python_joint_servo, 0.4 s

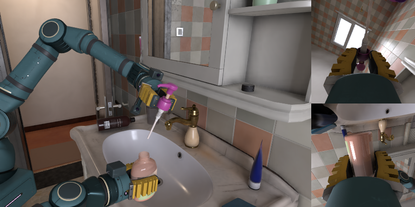R joints 32 82 70 110 13 -21 -105, 606 131 130, 55 82 -15, -83 56 -1, 48. L joints 34 22 28 98 69 47 -100, 636 186 319, 57 -80 -16, 74 59 -31, 25. Torso joints 59. Camera 756 -312 481, -25 92 -31, 96 26 0
right.servo_j([0.564, 1.426, 1.214, 1.916, 0.228, -0.372, -1.834])
right.gripper.move(0.048)
left.servo_j([0.590, 0.387, 0.485, 1.711, 1.196, 0.825, -1.737])
left.gripper.move(0.025)
torso.move(0.059)

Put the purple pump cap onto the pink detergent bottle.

right.servo_j([0.565, 1.426, 1.214, 1.917, 0.228, -0.373, -1.834])
right.gripper.move(0.039)
left.servo_j([0.680, 0.389, 0.605, 1.872, 1.441, 0.897, -2.328])
left.gripper.move(0.018)
